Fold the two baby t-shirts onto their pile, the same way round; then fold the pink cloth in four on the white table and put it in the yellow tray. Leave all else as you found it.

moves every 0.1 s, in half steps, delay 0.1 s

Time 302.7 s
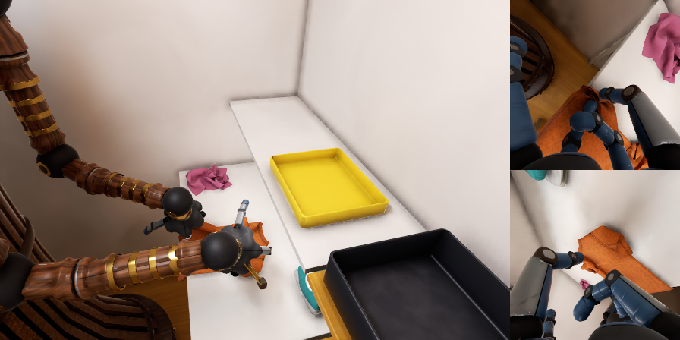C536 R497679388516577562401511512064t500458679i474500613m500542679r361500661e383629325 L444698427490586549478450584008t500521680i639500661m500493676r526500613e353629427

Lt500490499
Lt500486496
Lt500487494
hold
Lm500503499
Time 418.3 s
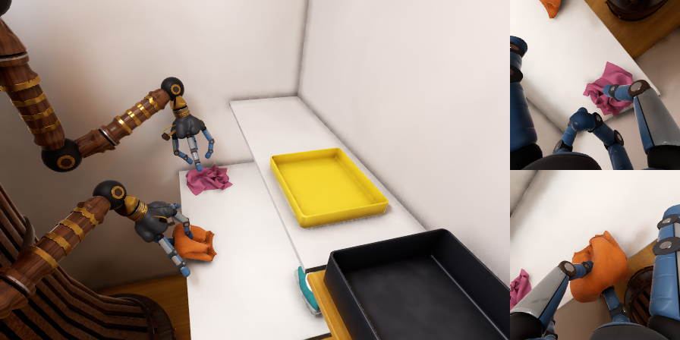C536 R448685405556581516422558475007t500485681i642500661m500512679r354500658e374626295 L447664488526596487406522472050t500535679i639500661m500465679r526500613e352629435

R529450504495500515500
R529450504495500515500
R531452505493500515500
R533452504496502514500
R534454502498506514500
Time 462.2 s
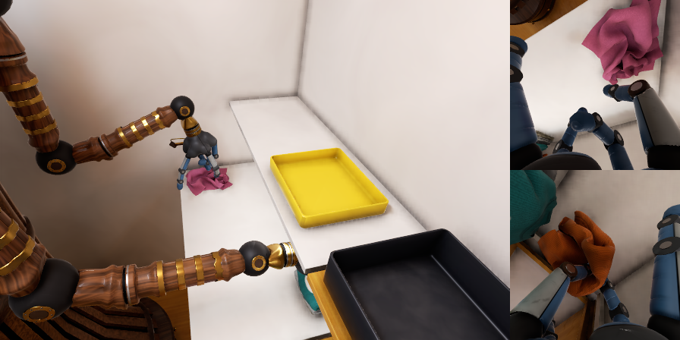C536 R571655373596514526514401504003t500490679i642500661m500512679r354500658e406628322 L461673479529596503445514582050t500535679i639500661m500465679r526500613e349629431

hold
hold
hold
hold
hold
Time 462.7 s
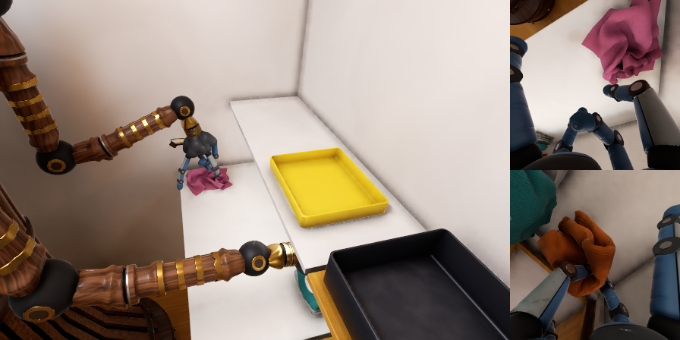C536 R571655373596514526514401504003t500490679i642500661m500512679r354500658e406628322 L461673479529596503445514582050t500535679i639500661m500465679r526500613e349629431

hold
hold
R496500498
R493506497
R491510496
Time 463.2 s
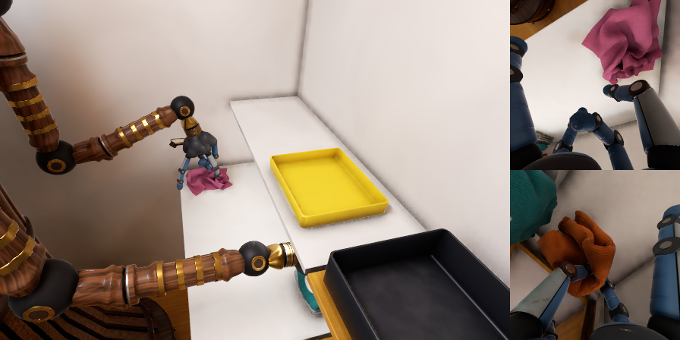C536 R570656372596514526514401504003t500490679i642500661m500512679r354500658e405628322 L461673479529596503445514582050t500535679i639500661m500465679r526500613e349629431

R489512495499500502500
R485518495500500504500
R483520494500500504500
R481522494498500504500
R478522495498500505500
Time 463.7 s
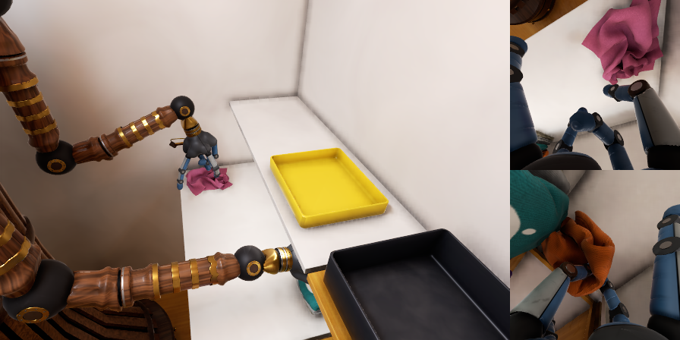C536 R567661371595517526516401504003t500490679i642500661m500512679r354500658e403628322 L461673479529596503445514582050t500535679i639500661m500465679r526500613e349629431

R478520495499500506500
R479516493499500506500
R477518492497500507500
R477520492496500509500
R478518495498500510500
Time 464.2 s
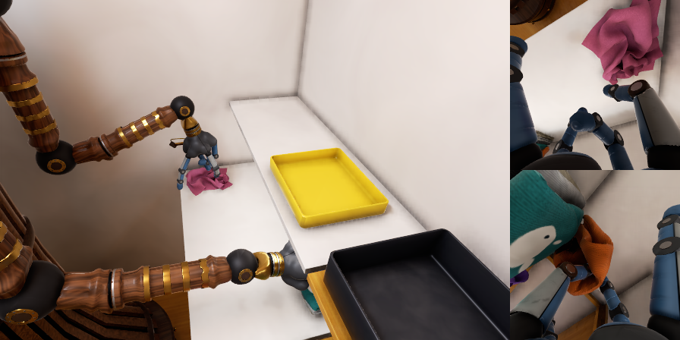C536 R561668370594525525524403507003t500490679i642500661m500512679r354500658e398629321 L461673479529596503445514582050t500535679i639500661m500465679r526500613e349629431

R478518495498500510500
R476520494498500510500
R477518492497500512500
R479516493496500514500
R479516493496500514500
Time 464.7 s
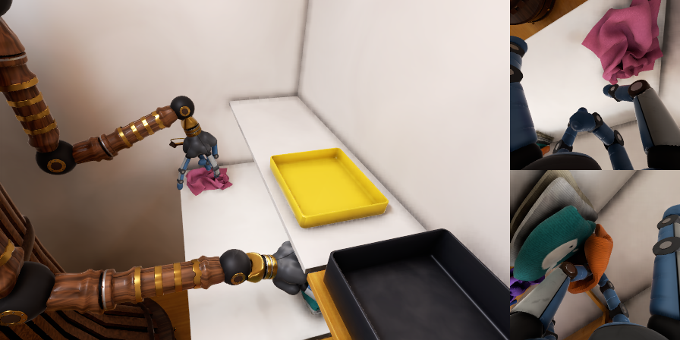C536 R555674368590535524534406509003t500490679i642500661m500512679r354500658e394629321 L461673479529596503445514582050t500535679i639500661m500465679r526500613e349629431

R476516494496500514500
R476516494495500515500
R478514495496500514500
R483508494497500512500
R486506496498500510500
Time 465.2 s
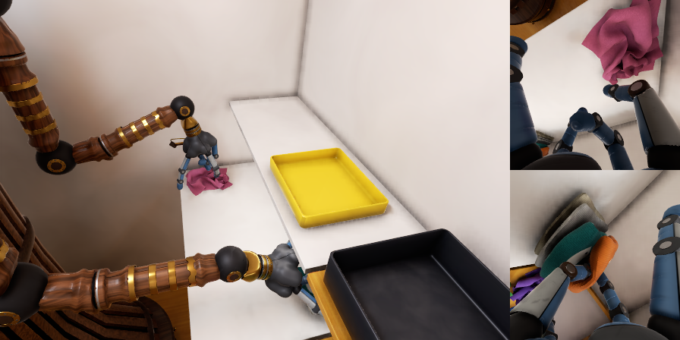C536 R550678367585547523545412513003t500489679i642500661m500512679r354500658e391629320 L461673479529596503445514582050t500535679i639500661m500465679r526500613e349629431

R490504498499500508500
R495502498
hold
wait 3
Rt500498500m500506501
hold
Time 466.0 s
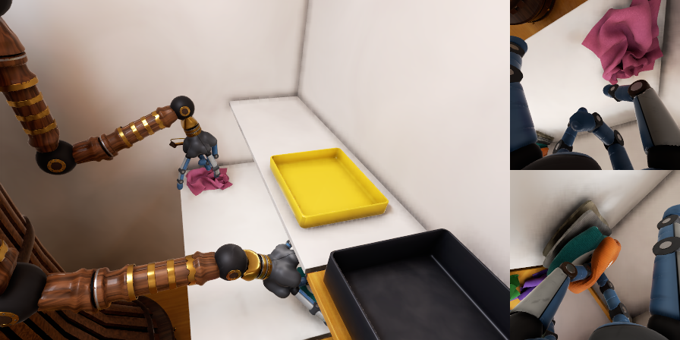C536 R549679366583550523549414513004t500489679i642500661m500512679r354500658e391629320 L461673479529596503445514582050t500535679i639500661m500465679r526500613e349629431

hold
Rm500506501
Rm500506500
Rm500506500
Rm500506500
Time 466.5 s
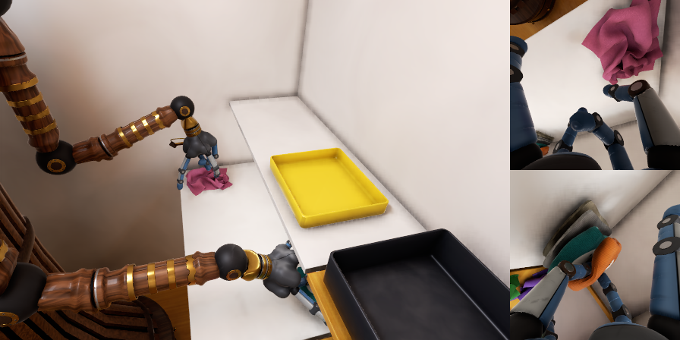C536 R549679366583550523549414513015t500488679i642500661m500522680r354500658e391629320 L461673479529596503445514582050t500535679i639500661m500465679r526500613e349629431

Rm500506500
Rm500506500
Rm500506500
Rm500506500
Rm500506500
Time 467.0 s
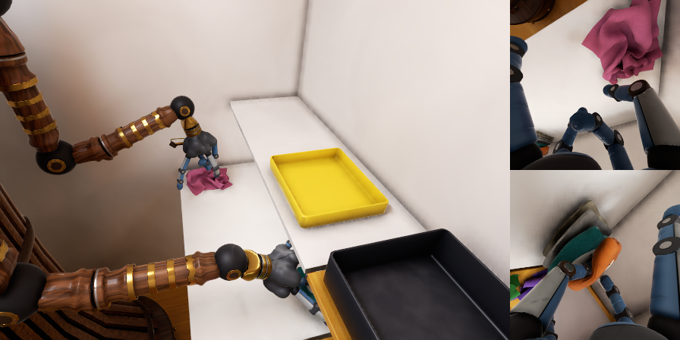C536 R549679366583550523549414513023t500487679i642500661m500530680r354500658e391629320 L461673479529596503445514582050t500535679i639500661m500465679r526500613e349629431

Rm500506499
Rm500506499
Rm500506499
Rm500506499
Rm500506500
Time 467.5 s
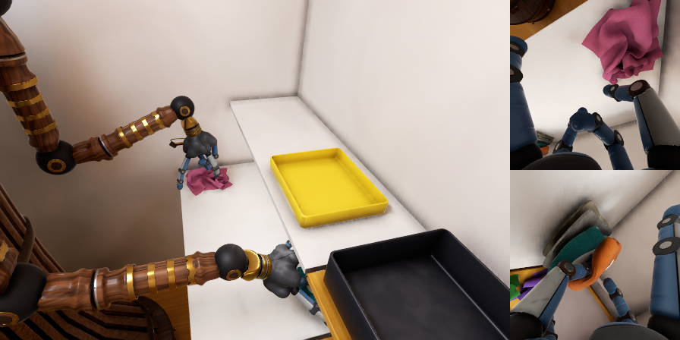C536 R549679366583550523549414513031t500487679i642500661m500538678r354500658e391629320 L461673479529596503445514582050t500535679i639500661m500465679r526500613e349629431

Rm500508500
Rm500508501
R495500498m500508501e497500507
R488500497499500502500m500509501
R481502494498500504500m500507500
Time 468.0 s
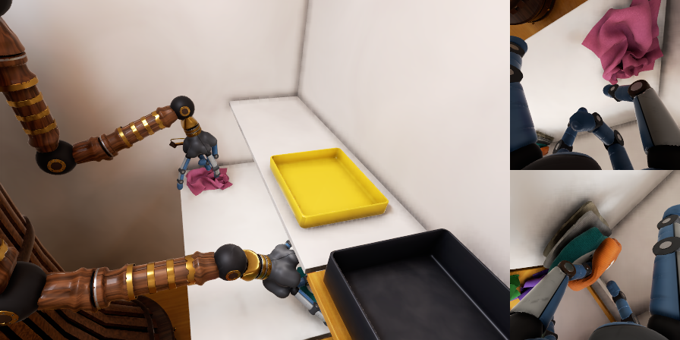C536 R548679366583551522549414513042t500487679i642500661m500549679r354500658e391629321 L461673479529596503445514582050t500535679i639500661m500465679r526500613e349629431

R474504495499500506500
R469506491499500506500
R467508490497500507500
R465510491497500507500
R465510491499500508500
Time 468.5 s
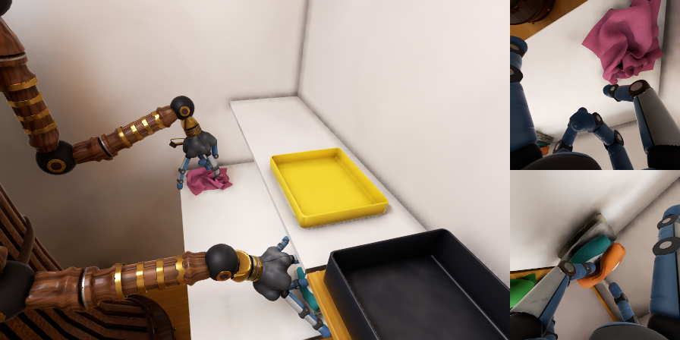C536 R540682364580556521554417515048t500487679i642500661m500555679r354500658e384629321 L461673479529596503445514582050t500535679i639500661m500465679r526500613e349629431

R465508491499500506500
R463508490499500506500
R462506492498500505500
R461504494498500505500
R463500494499500508500
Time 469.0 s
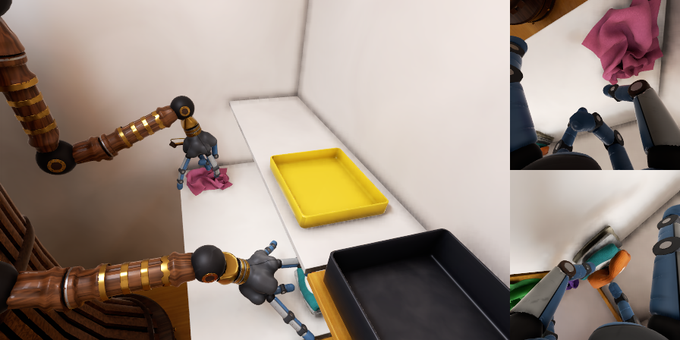C536 R531684362576561521559421516048t500487679i642500661m500555679r354500658e377628321 L461673479529596503445514582050t500535679i639500661m500465679r526500613e349629431

R462496496498500510500
R463492499498500510500
R464490501498500510500
R463488503498500510500
R464484506497500512500
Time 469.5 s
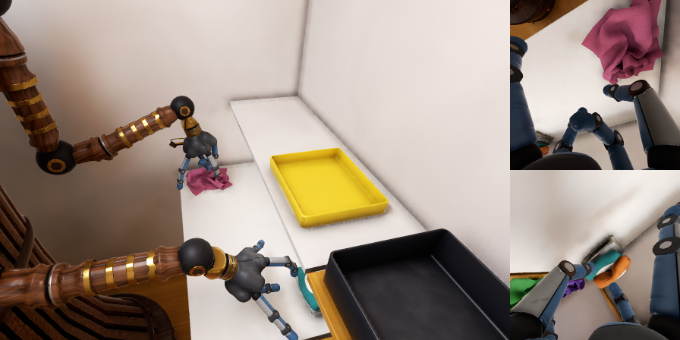C536 R520683361571568520566427518048t500487679i642500661m500555679r354500658e371627320 L461673479529596503445514582050t500535679i639500661m500465679r526500613e349629431

R466480507497500512500
R468480508498500510500
R473482507496500509500
R480484506496500509500
R487486505
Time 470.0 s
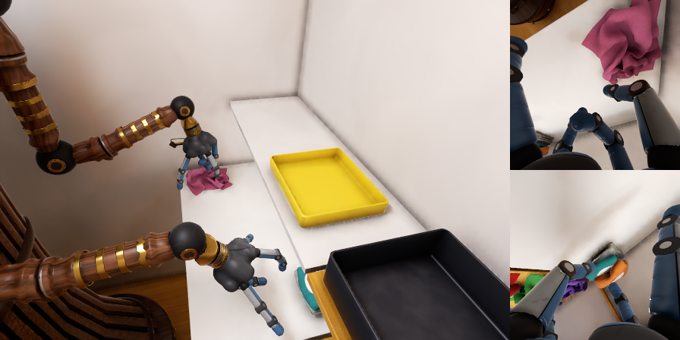C536 R511678364563575517573434520048t500488679i642500661m500555679r354500658e367627321 L461673479529596503445514582050t500535679i639500661m500465679r526500613e349629431

R489490504500500504500
hold
hold
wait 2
Rm500493501
Rm500495502
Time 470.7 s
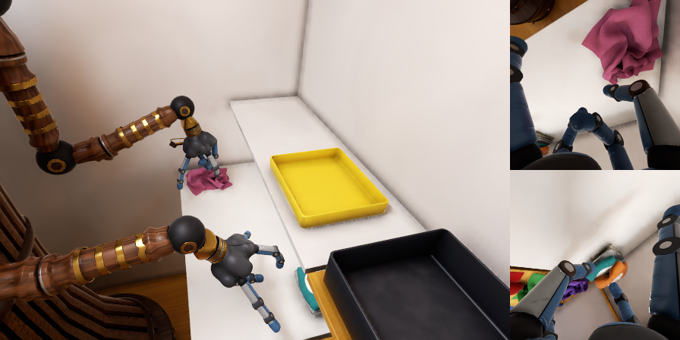C536 R510677364562577517574436520048t500487679i642500661m500555679r354500658e367627321 L461673479529596503445514582050t500535679i639500661m500465679r526500613e349629431

Rm500495502
Rm500495502
Rm500495501
Rm500494501
Rm500494501
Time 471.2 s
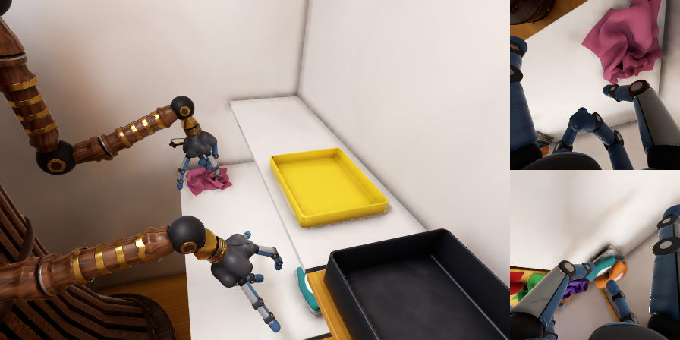C536 R510677364562577517574436520039t500487679i642500661m500546682r354500658e367627321 L461673479529596503445514582050t500535679i639500661m500465679r526500613e349629431

Rm500494501
Rm500494501
Rm500494501
Rm500494501
Rm500494501
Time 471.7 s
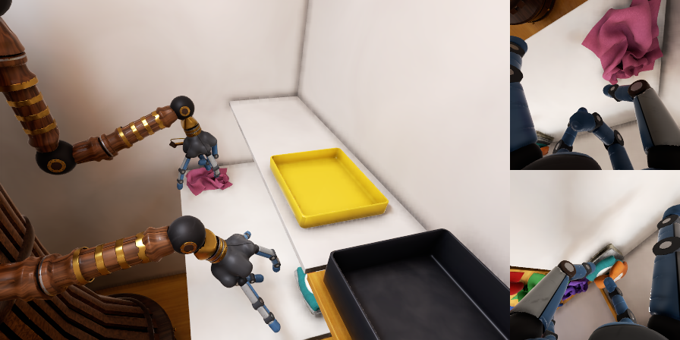C536 R510677364562577517574436520031t500487679i642500661m500538684r354500658e367627321 L461673479529596503445514582050t500535679i639500661m500465679r526500613e349629431

Rm500494500
R503496499501500498500m500494500
R508492497501500494500m500493499
R512488497501500492500m500492499
R517486497502500490500m500491498
